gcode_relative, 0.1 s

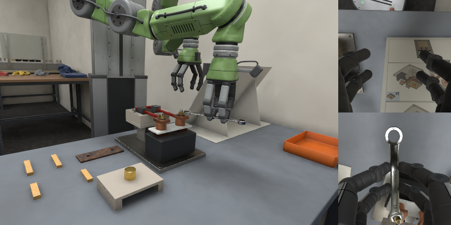R 543 101 134, 0 0 -100, 53 -85 0, 7, tips 18 -11 146, 18 12 146, -18 12 146, -18 -12 146. L 259 180 169, 0 0 -100, -20 98 0, 71, tips 18 44 147, 18 -43 146, -18 -44 147, -18 44 146. Base. Camera 948 -262 271, -86 45 -25, 46 89 5

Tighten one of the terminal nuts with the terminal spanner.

T1 G91 G1 X-2.6 Y-3.1 Z0.2 A0.0 B0.0 C0.0 S0.0
T2 G91 G1 X0.0 Y0.0 Z0.0 A0.0 B0.0 C0.0 S72.0
